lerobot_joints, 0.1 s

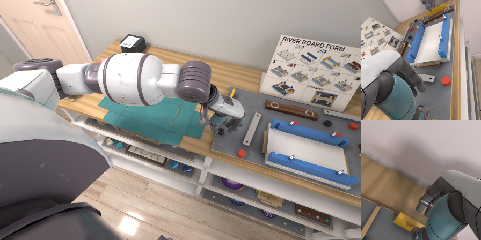R joints 57 44 -45 77 22 -101 98, 758 -518 77, 0 -1 -100, 12 -99 1, 33, tips 22 31 153, 30 85 155, 6 85 155. L joints 54 57 -61 135 49 -65 27, 481 100 146, 0 0 -100, -71 70 0, 33, tips 21 -32 153, 30 -85 155, 6 -85 154. Torso joints 554. Base. Camera 109 40 674, 49 32 -81, 55 -84 0
{"right_j1.pos": 57.2, "right_j2.pos": 44.1, "right_j3.pos": -45.1, "right_j4.pos": 77.2, "right_j5.pos": 21.8, "right_j6.pos": -101.1, "right_j7.pos": 98.2, "right_grip.pos": 28, "right_thumb_x.pos": 21.6, "right_thumb_y.pos": 31.2, "right_thumb_z.pos": 153.0, "right_index_x.pos": 29.9, "right_index_y.pos": 84.7, "right_index_z.pos": 154.7, "right_middle_x.pos": 5.9, "right_middle_y.pos": 84.8, "right_middle_z.pos": 154.6, "left_j1.pos": 53.8, "left_j2.pos": 56.9, "left_j3.pos": -60.5, "left_j4.pos": 134.5, "left_j5.pos": 48.7, "left_j6.pos": -64.9, "left_j7.pos": 27.2, "left_grip.pos": 28, "left_thumb_x.pos": 21.4, "left_thumb_y.pos": -31.6, "left_thumb_z.pos": 153.2, "left_index_x.pos": 30.0, "left_index_y.pos": -84.8, "left_index_z.pos": 154.7, "left_middle_x.pos": 5.9, "left_middle_y.pos": -84.9, "left_middle_z.pos": 154.4, "t1.pos": 554.0, "forward.pos": 0.0, "left.pos": 0.0, "turn_left.pos": 0.0}

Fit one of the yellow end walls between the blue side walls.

{"right_j1.pos": 57.0, "right_j2.pos": 44.0, "right_j3.pos": -45.2, "right_j4.pos": 77.0, "right_j5.pos": 21.6, "right_j6.pos": -100.8, "right_j7.pos": 98.3, "right_grip.pos": 27, "right_thumb_x.pos": 21.6, "right_thumb_y.pos": 32.7, "right_thumb_z.pos": 153.0, "right_index_x.pos": 29.9, "right_index_y.pos": 82.7, "right_index_z.pos": 154.7, "right_middle_x.pos": 5.9, "right_middle_y.pos": 82.8, "right_middle_z.pos": 154.6, "left_j1.pos": 53.8, "left_j2.pos": 56.8, "left_j3.pos": -60.5, "left_j4.pos": 134.5, "left_j5.pos": 48.7, "left_j6.pos": -64.9, "left_j7.pos": 27.2, "left_grip.pos": 28, "left_thumb_x.pos": 21.4, "left_thumb_y.pos": -31.7, "left_thumb_z.pos": 153.2, "left_index_x.pos": 30.0, "left_index_y.pos": -85.0, "left_index_z.pos": 154.7, "left_middle_x.pos": 6.0, "left_middle_y.pos": -85.4, "left_middle_z.pos": 154.4, "t1.pos": 554.0, "forward.pos": 0.1, "left.pos": -0.2, "turn_left.pos": 0.0}
